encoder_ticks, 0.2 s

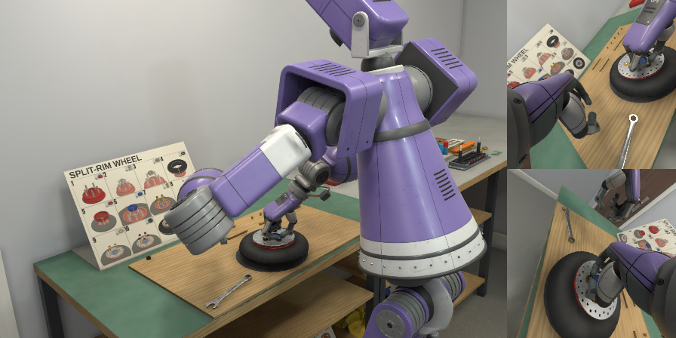R joints 51 37 -80 119 24 -56 19, 329 13 67, 13 -5 -99, 46 89 2, 1, tips 17 35 106, 19 58 108, 6 44 65, -10 40 58. L joints 25 66 -40 129 39 -52 27, 357 196 122, 0 0 -100, -86 51 0, 9, tips 17 -30 106, 18 -64 108, 6 -43 74, -10 -40 66. Torso joints 516. Base. Camera -591 967 709, 69 -65 -31, -70 -71 -5
2626,2465,1141,3403,2325,1414,2266,1,17,35,106,19,58,108,6,44,65,-10,40,58,2328,2798,1598,3516,2495,1459,2353,9,17,-30,106,18,-64,108,6,-43,74,-10,-40,66,516,0,0,2048

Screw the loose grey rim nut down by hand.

2528,2437,1195,3433,2150,1319,2436,0,19,43,101,20,49,103,7,44,63,-10,41,57,2329,2797,1598,3516,2495,1458,2353,9,17,-30,106,18,-64,108,6,-44,74,-10,-40,66,516,0,0,2048
